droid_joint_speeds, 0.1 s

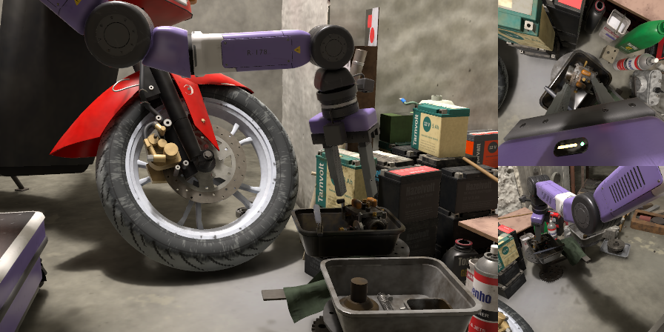R joints 1 40 3 52 0 -79 131, 986 -21 281, 24 3 -97, 68 -71 15, 50. Torso joints 5. Camera 653 -882 543, 15 96 -23, 99 -16 -1

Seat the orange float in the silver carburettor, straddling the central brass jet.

[0.07, 0.08, -0.12, -0.13, 0.10, -0.02, -0.68, 0.55, 0.000]
